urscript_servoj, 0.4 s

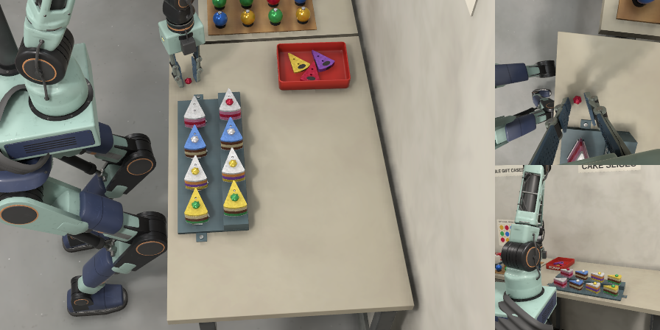R joints 16 17 33 138 -18 28 109, 335 76 23, 1 1 -100, 98 21 1, 33. Torso joints 223. Base. Camera 248 -1153 1365, 11 56 -82, 98 -21 -2
servoj([0.2858, 0.2896, 0.5673, 2.4159, -0.3193, 0.4940, 1.9089])
rq_move(194)
set_torso([0.223])
set_base([0.000, 0.000, 0.0000])

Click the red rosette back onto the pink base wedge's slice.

servoj([0.2832, 0.2906, 0.5647, 2.4165, -0.3211, 0.4922, 1.9137])
rq_move(255)
